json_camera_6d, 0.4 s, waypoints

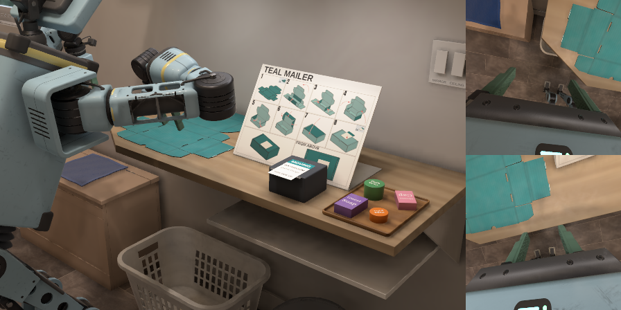R -179 -95 1786, 25 74 63, 73 28 -62, 58. L -514 -240 2122, 14 86 49, 73 24 -64, 106. Base. Camera 738, -2 -92 -38
{"right": {"position": [-0.179, -0.095, 1.786], "rotation": [0.636, -0.615, 0.467, 0.730, 0.281, -0.623], "gripper": 0.058}, "left": {"position": [-0.514, -0.240, 2.122], "rotation": [0.668, -0.443, 0.598, 0.732, 0.244, -0.636], "gripper": 0.106}, "base": [0.000, 0.000, 0.000]}

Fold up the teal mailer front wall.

{"right": {"position": [-0.243, -0.056, 1.813], "rotation": [0.648, -0.580, 0.494, 0.737, 0.314, -0.599], "gripper": 0.000}, "left": {"position": [-0.423, -0.220, 2.111], "rotation": [0.672, -0.405, 0.620, 0.733, 0.239, -0.637], "gripper": 0.102}, "base": [0.000, 0.000, 0.001]}
